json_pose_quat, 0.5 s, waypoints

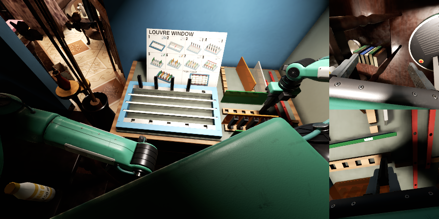R 325 -669 115, 0 0 -100, -47 -88 0, 17. L 298 65 90, 16 46 -87, -66 -61 -44, 110. Base. Head -24 55. Camera 120 -32 713, 52 -22 -83, -40 -92 0
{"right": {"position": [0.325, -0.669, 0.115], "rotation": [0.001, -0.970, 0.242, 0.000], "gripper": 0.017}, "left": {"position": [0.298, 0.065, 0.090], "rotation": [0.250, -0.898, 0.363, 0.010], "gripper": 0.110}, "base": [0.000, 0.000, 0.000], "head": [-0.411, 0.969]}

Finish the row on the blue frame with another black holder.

{"right": {"position": [0.343, -0.600, 0.144], "rotation": [0.001, -0.999, -0.048, 0.000], "gripper": 0.000}, "left": {"position": [0.298, 0.066, 0.090]}, "base": [0.000, 0.000, 0.001], "head": [-0.412, 0.968]}
